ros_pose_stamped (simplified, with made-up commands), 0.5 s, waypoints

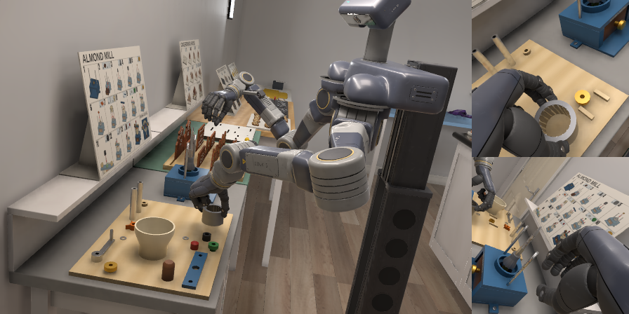R 471 -282 216, 22 48 -85, 31 79 53, 20, tips 15 30 124, 21 64 125, 4 64 125, -12 65 122, -28 67 109. L 392 148 73, -19 -31 -93, -90 43 4, 50, tips 15 -13 124, 24 -78 125, 7 -78 125, -10 -41 58, -21 -40 53. Base. Camera 272 1210 549, 7 -95 -29, -99 -11 13
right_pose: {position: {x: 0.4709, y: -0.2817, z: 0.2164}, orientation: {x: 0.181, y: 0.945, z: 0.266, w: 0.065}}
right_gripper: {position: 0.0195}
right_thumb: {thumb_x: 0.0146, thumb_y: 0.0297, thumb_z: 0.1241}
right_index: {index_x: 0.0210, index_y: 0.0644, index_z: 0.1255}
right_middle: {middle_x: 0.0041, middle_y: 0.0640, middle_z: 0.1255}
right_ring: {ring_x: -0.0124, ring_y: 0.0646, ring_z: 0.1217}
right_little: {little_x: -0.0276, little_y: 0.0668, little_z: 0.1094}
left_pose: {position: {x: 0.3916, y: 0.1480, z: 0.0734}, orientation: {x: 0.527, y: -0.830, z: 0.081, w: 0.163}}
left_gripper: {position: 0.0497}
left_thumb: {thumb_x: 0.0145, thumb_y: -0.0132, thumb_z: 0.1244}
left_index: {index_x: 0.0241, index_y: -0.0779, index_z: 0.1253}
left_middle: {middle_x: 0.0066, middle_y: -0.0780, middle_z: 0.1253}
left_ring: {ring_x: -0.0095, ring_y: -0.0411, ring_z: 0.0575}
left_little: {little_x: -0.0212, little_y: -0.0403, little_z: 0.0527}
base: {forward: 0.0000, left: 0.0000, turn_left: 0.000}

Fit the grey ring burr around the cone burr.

right_pose: {position: {x: 0.4710, y: -0.2820, z: 0.2166}, orientation: {x: 0.181, y: 0.945, z: 0.266, w: 0.065}}
right_gripper: {position: 0.0197}
right_thumb: {thumb_x: 0.0147, thumb_y: 0.0294, thumb_z: 0.1242}
right_index: {index_x: 0.0210, index_y: 0.0644, index_z: 0.1247}
right_middle: {middle_x: 0.0041, middle_y: 0.0648, middle_z: 0.1247}
right_ring: {ring_x: -0.0124, ring_y: 0.0646, ring_z: 0.1218}
right_little: {little_x: -0.0276, little_y: 0.0674, little_z: 0.1092}
left_pose: {position: {x: 0.4263, y: 0.0758, z: 0.1451}, orientation: {x: 0.526, y: -0.831, z: 0.081, w: 0.164}}
left_gripper: {position: 0.0347}
left_thumb: {thumb_x: 0.0168, thumb_y: -0.0405, thumb_z: 0.1192}
left_index: {index_x: 0.0227, index_y: -0.0647, index_z: 0.1233}
left_middle: {middle_x: 0.0063, middle_y: -0.0637, middle_z: 0.1213}
left_ring: {ring_x: -0.0101, ring_y: -0.0436, ring_z: 0.0553}
left_little: {little_x: -0.0212, little_y: -0.0412, little_z: 0.0510}
base: {forward: 0.0001, left: 0.0000, turn_left: 0.000}
